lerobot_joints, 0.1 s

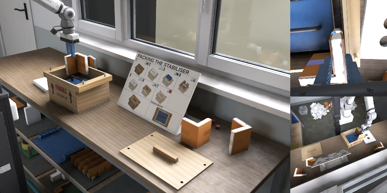R joints 91 26 100 1 53 -6, 50 -534 234, 1 -1 -100, 100 7 1, 23. Torso joints 490. Base. Camera -1394 301 758, 64 -63 -44, -70 -72 1
{"j1.pos": 91.2, "j2.pos": 25.8, "j3.pos": 100.0, "j4.pos": 0.6, "j5.pos": 53.4, "j6.pos": -5.5, "grip.pos": 21, "t1.pos": 489.6, "forward.pos": 0.0, "left.pos": 0.0, "turn_left.pos": 0.0}

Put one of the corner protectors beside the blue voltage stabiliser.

{"j1.pos": 91.3, "j2.pos": 26.8, "j3.pos": 100.9, "j4.pos": 1.5, "j5.pos": 51.0, "j6.pos": -6.2, "grip.pos": 0, "t1.pos": 489.6, "forward.pos": 0.2, "left.pos": 0.0, "turn_left.pos": 0.0}
